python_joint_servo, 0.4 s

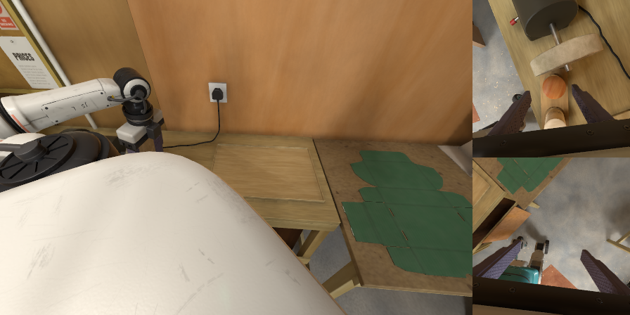R joints 156 33 -124 87 -39 103 -137, 389 -206 1276, 0 0 -100, 0 -100 0, 128. L joints 96 133 -98 124 -104 94 -60, 121 583 925, -11 14 -98, 77 64 1, 86. Torso joints 385. Base. Head 57 44. Camera 115 69 1358, 39 60 -69, 84 -55 0
right.servo_j([2.724, 0.568, -2.165, 1.510, -0.678, 1.799, -2.389])
right.gripper.move(0.128)
left.servo_j([1.684, 2.318, -1.715, 2.160, -1.823, 1.648, -1.039])
left.gripper.move(0.086)
torso.move(0.385)
base.move(0.000, 0.000, 0.000)
head.move(0.990, 0.767)

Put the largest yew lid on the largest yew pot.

right.servo_j([2.728, 0.563, -2.171, 1.507, -0.674, 1.798, -2.392])
left.servo_j([1.536, 2.401, -1.489, 2.404, -1.652, 1.698, -0.886])
left.gripper.move(0.128)
